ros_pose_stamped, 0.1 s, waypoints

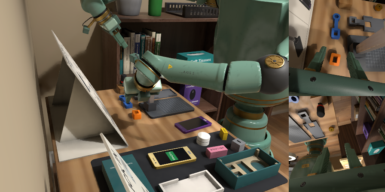R 485 -295 204, -60 1 -80, -1 -100 0, 36. L 527 -39 73, -10 -65 -75, -99 16 0, 49. Base. Camera 837 647 432, -40 -81 -42, -90 42 5
right_pose: {position: {x: 0.4847, y: -0.2947, z: 0.2037}, orientation: {x: -0.949, y: 0.005, z: 0.315, w: 0.003}}
right_gripper: {position: 0.0364}
left_pose: {position: {x: 0.5269, y: -0.0388, z: 0.0732}, orientation: {x: 0.606, y: -0.714, z: 0.229, w: 0.265}}
left_gripper: {position: 0.0485}
base: {forward: 0.0000, left: 0.0000, turn_left: 0.000}

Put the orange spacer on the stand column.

right_pose: {position: {x: 0.4840, y: -0.2949, z: 0.2039}, orientation: {x: -0.947, y: 0.005, z: 0.322, w: 0.003}}
left_pose: {position: {x: 0.5271, y: -0.0383, z: 0.0703}, orientation: {x: 0.605, y: -0.716, z: 0.228, w: 0.263}}
base: {forward: -0.0002, left: -0.0002, turn_left: -0.001}
